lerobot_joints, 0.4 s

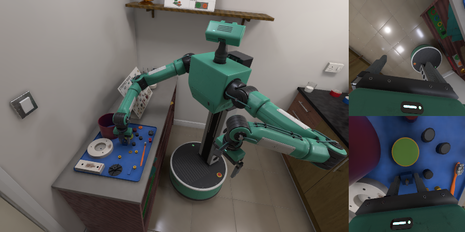R joints 65 25 -81 77 -112 83 -4, 652 -121 27, -1 0 -100, -82 57 1, 41. L joints 3 87 13 127 97 -104 38, 390 449 313, 0 0 -100, 0 -100 0, 110. Torso joints 663. Base. Camera 818 675 900, -44 -64 -63, -85 53 7
{"right_j1.pos": 64.9, "right_j2.pos": 24.5, "right_j3.pos": -80.9, "right_j4.pos": 76.6, "right_j5.pos": -111.5, "right_j6.pos": 83.4, "right_j7.pos": -4.0, "right_grip.pos": 37, "left_j1.pos": 2.9, "left_j2.pos": 87.2, "left_j3.pos": 13.0, "left_j4.pos": 126.8, "left_j5.pos": 97.4, "left_j6.pos": -104.3, "left_j7.pos": 37.5, "left_grip.pos": 100, "t1.pos": 662.9, "forward.pos": 0.0, "left.pos": 0.0, "turn_left.pos": 0.0}

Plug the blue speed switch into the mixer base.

{"right_j1.pos": 64.9, "right_j2.pos": 24.6, "right_j3.pos": -80.9, "right_j4.pos": 76.8, "right_j5.pos": -111.7, "right_j6.pos": 83.2, "right_j7.pos": -3.9, "right_grip.pos": 1, "left_j1.pos": 2.8, "left_j2.pos": 87.3, "left_j3.pos": 12.9, "left_j4.pos": 126.7, "left_j5.pos": 97.4, "left_j6.pos": -104.2, "left_j7.pos": 37.5, "left_grip.pos": 100, "t1.pos": 662.9, "forward.pos": -0.1, "left.pos": 0.1, "turn_left.pos": 0.0}
